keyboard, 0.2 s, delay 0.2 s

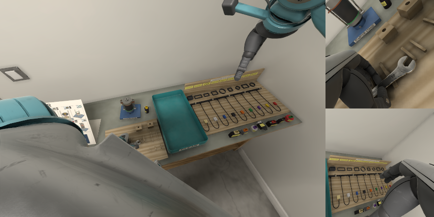R 225 205 310, 0 100 0, 55 0 84, 96, tips 15 -12 123, 21 106 124, 4 106 125. L -217 770 295, 3 99 -13, 24 -14 -96, 2, tips 18 -34 106, 18 -57 108, 6 -44 67. Base. Camera 781, 0 79 61, 100 0 0

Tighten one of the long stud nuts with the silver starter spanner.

L> d2 r13 w17 k1 q8 x2 middle 0 1 1
